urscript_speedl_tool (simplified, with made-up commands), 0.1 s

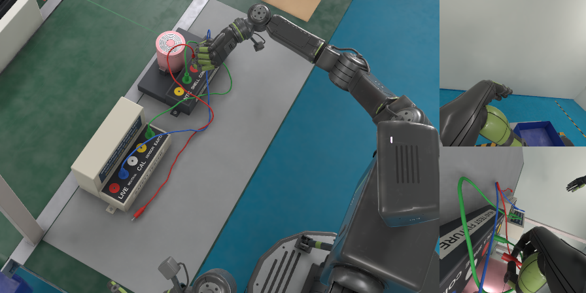R -32 1435 954, -93 36 11, -14 -5 -99, 0, tips 18 35 106, 18 56 108, 6 45 62, -10 43 56, -22 42 51. L -178 1081 178, -80 51 31, 41 8 91, 96, tips 15 12 123, 21 -106 124, 4 -106 125, -13 -107 122, -28 -104 102. Base. Camera 1546, 3 90 43, 100 -3 0

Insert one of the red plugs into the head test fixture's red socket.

right: speedl(in_tool([0.037, 0.002, 0.011, 0.07, -0.18, -0.21]), a=5)
right: rq_move(255)
right: set_thumb([0.000, 0.000, 0.000])
right: set_index([0.000, 0.000, 0.000])
right: set_middle([0.000, 0.000, 0.000])
right: set_ring([0.000, 0.000, 0.000])
right: set_little([0.000, 0.000, 0.000])
left: speedl(in_tool([0.000, 0.000, 0.000, 0.00, 0.00, 0.00]), a=5)
left: rq_move(0)
left: set_thumb([0.000, 0.000, 0.000])
left: set_index([0.000, 0.000, 0.000])
left: set_middle([0.000, 0.000, 0.000])
left: set_ring([0.000, 0.000, 0.000])
left: set_little([0.000, 0.000, 0.000])
set_base([0.000, 0.000, 0.00])
